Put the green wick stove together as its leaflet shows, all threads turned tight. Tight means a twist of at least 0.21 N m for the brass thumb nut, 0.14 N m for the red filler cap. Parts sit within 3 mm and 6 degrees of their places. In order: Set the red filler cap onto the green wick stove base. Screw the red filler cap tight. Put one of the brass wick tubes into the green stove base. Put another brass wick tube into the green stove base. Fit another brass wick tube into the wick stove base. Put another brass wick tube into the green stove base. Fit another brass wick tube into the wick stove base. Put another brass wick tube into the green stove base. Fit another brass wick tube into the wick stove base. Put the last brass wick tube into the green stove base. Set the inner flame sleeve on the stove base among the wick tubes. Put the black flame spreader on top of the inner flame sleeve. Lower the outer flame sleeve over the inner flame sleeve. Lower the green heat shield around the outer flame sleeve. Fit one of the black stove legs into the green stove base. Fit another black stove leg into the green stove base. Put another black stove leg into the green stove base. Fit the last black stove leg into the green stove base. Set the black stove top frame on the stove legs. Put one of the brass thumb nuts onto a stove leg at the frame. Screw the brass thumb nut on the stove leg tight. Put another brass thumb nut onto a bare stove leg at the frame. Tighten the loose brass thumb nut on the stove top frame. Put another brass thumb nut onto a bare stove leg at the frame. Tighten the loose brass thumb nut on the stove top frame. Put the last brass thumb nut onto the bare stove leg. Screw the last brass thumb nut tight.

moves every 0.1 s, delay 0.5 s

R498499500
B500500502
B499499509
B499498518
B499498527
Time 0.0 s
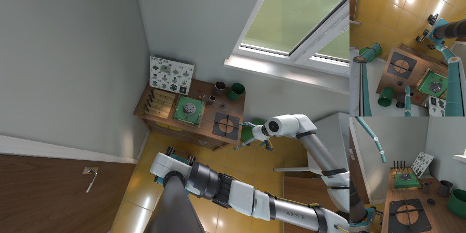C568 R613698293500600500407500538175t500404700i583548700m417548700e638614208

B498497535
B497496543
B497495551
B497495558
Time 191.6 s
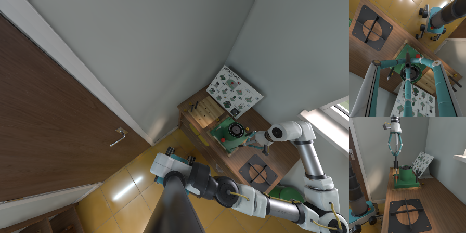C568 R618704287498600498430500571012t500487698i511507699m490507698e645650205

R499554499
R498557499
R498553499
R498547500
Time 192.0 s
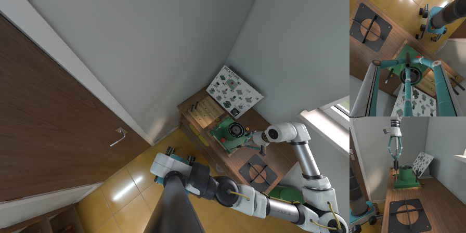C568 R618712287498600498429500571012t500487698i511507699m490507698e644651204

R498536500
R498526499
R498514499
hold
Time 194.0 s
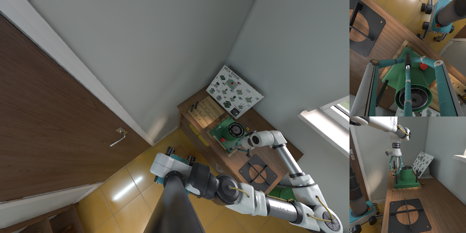C568 R618742286498600498429500571023t500482699i515510699m485510699e644654204

R494449507500496500500m499500500
R486447519500493500500
R477452532500490500500
R469466544500488500500e511499557
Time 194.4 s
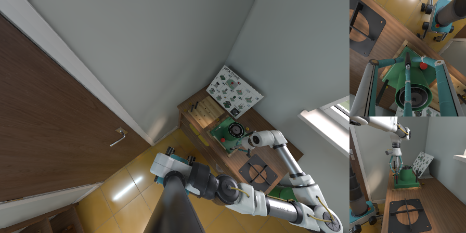C568 R618741286498600498429500571027t500480699i517510699m483511699e644654204

R463479552500487500500e509498567
R460489556500487499500
R459495557501487499500
R459498558501486499500
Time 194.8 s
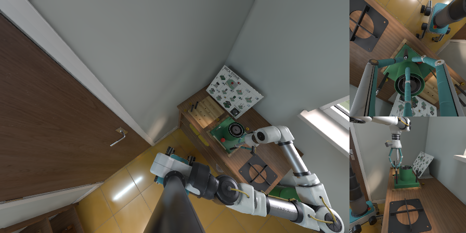C568 R615725292498600498425500566029t500479699i518510699m482511699e646654210

R459500558501486500500
R459501558501486500500
R458502558501486500500
R458502558501486500500e479501565
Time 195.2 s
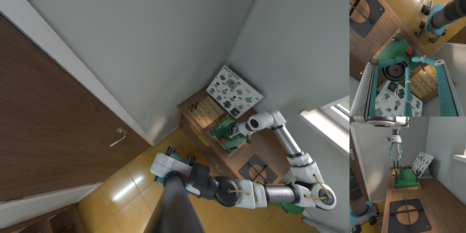C568 R604720308499600498416500555029t500479699i518510699m482511699e648654233

R458503558501486500500
R459503558502487500500
R459505558502487500500
R460506558502487500500
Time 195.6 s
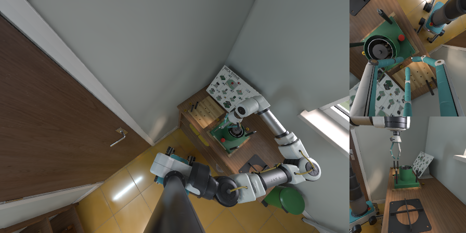C568 R593720324499600498410500543029t500479699i518510699m482511699e645655251

R460508557501486500500
R459510557501486499500
R459512557501486499500
R460516556502487499500
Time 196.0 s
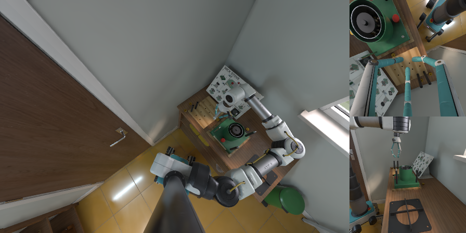C568 R580721343499600498404500529029t500479699i518510699m482511699e637655273

R462520554502487500500
R465527549502488500500
R470532542501489500500
R479533529501492500500
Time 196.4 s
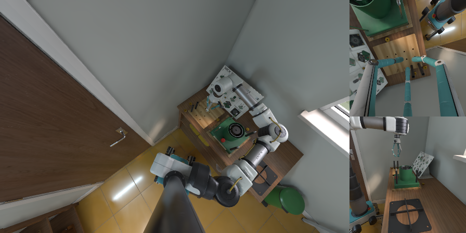C568 R567724361499600498401500514029t500479699i518510699m482511699e625656291

R487528516501494500500
R495518506
R498509501
hold
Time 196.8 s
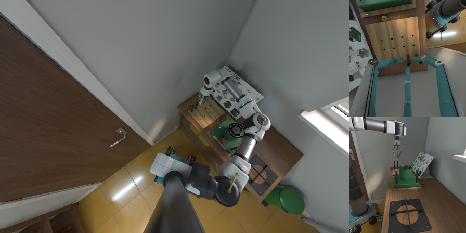C568 R556731378500600499400500500029t500479699i518510699m482511699e610659305

hold
hold
hold
R498506499
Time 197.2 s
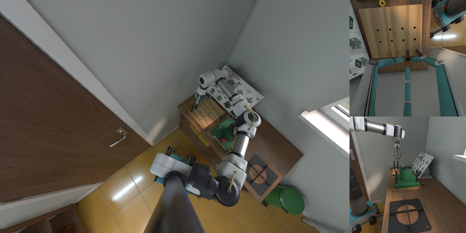C568 R552740384500600499400500493029t500479699i518510699m482511699e602663309

R498513499
R498521498
R498523499
R498523499
R498519499
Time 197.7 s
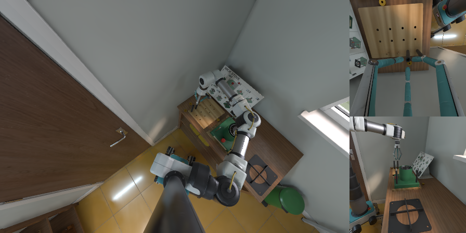C568 R552741384499600500400499493029t500479699i518510699m482511699e602664309

R499512499
hold
hold
R498500499t500503500i498499500m502499500
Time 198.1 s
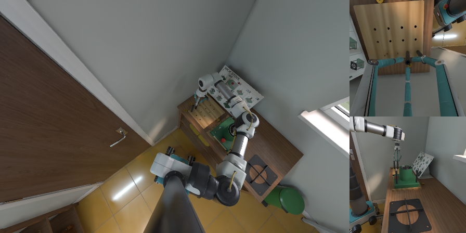C568 R552748383499600500400499493029t500479699i518510699m482511699e601667309

Rt500508500i493496500m507496500
Rt500503500i498499500m502499500
Rt500505499i493496498m506496498
Rt500502500i498499500m502499500
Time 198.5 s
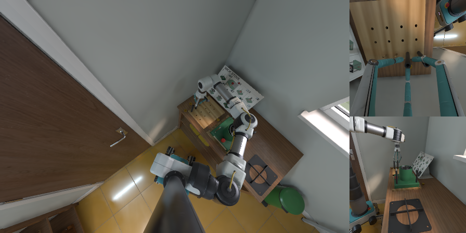C568 R552751383500600500400499493029t500479699i518510699m482511699e601669309

Rt500504501i497498501m503498501
Rt500501499i498499499m502499499
Rt500505497i492495496m507496496
Rt500509495i487493494m512493494
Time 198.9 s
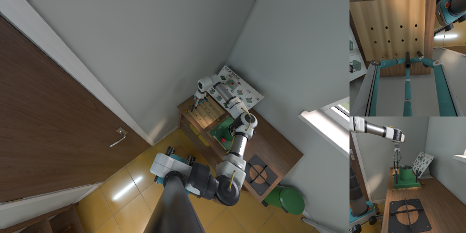C568 R552752383500600500400499493015t500486699i512507699m488507699e601669309

Rt500509497
R499497500m511494496
R499488500i488493495
R499475500i488492495
R499457499m512495496
R500442499
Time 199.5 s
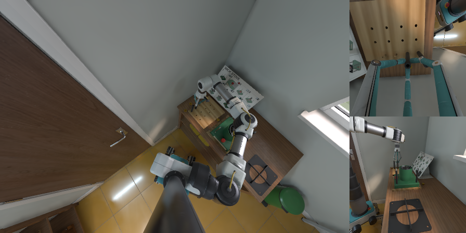C568 R552752383499600500400499493013t500487698i511506698m489506698e601669309

R505432497
R511428494
R520430490
R530434486
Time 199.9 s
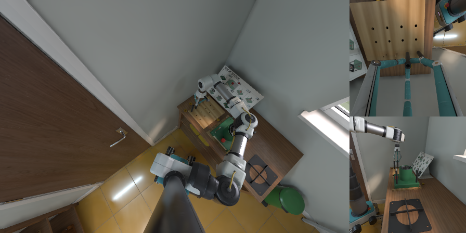C568 R552749383499600500400499493012t500488698i511507698m489506698e601668309

R541442481
R549449478
R555458475
R560465473
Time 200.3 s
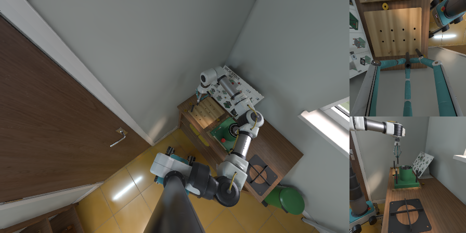C568 R554730383500600500400500493012t500488698i511506698m489506698e604658309

R563473472
R565479471
R566484471
R566487470
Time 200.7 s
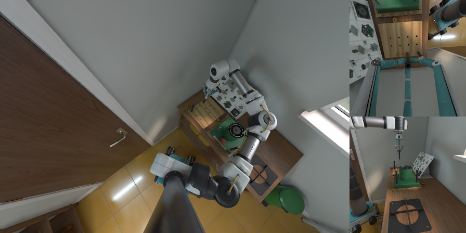C568 R568709377500600500400500493012t500488698i511506698m489506698e616648300

R567491470500501499500
R567494470
R565497471
R561500473e519498464
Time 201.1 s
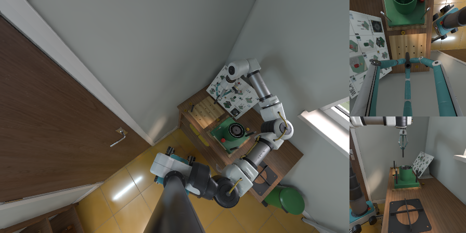C568 R585701370499600500400499493012t500488698i511506698m489506698e624645291

R546506479e514502473
R530510486e509504482
R514509493e505504489
Re502502496
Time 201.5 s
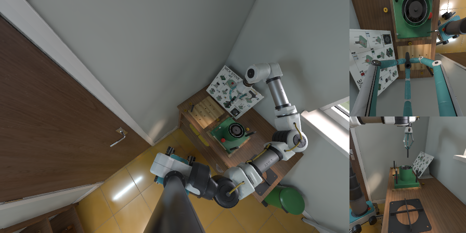C568 R607698361500600500400500494012t500488698i511506698m489506698e634645278

hold
R498499499
Rt500507498i487493495m511495496
hold
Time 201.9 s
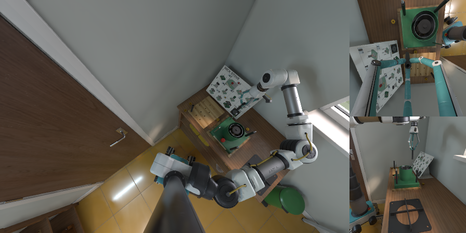C568 R624700354500600500400500494012t500488698i511506698m489506698e639645268

R500500498499500500500
R502504494498500501500
R503508493
R502511494
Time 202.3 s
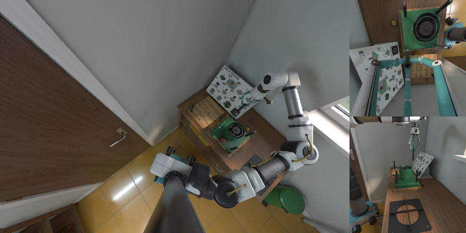C568 R625701354500600500400500494012t500488698i511506698m489506698e639645267

R500512497
R498514499
R498517499
R498523499
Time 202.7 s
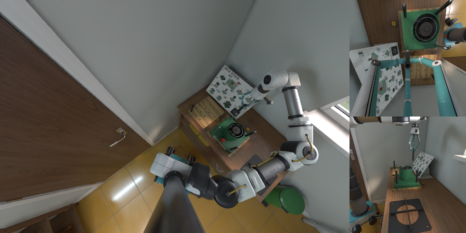C568 R626702353500600499400500494012t500487698i511506698m489506698e639645267

R499532499
R499543499
R499552499
R498557499
